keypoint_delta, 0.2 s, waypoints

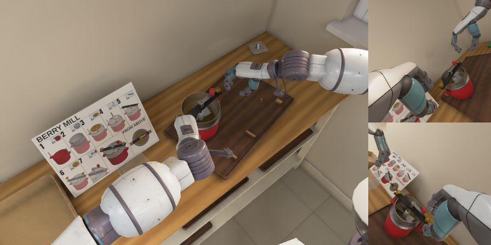R 184 875 763, -24 96 15, -84 -28 46, 37, tips 22 29 153, 34 87 154, 9 87 154. L -12 864 538, -9 95 30, 24 32 -92, 37, tips 21 -29 153, 34 -86 155, 9 -87 155. Base. Camera 1146, -2 82 57, 100 2 0

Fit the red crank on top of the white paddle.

R514501500500502497493498502t499499500i499500500m500500500 L500502501501501495499499504t500500500i500499501 B500500500
